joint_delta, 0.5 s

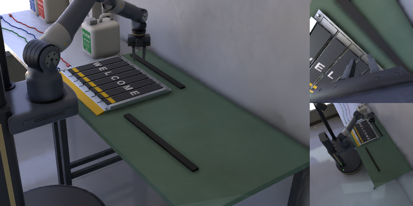R joints -17 62 56 0 62 -43, 623 173 77, -1 0 -100, 87 -49 0, 37. Torso joints 556. Base. Camera -513 -1577 1026, 50 71 -50, 82 -57 2

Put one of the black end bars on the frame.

R575600301497596137500 B500500500
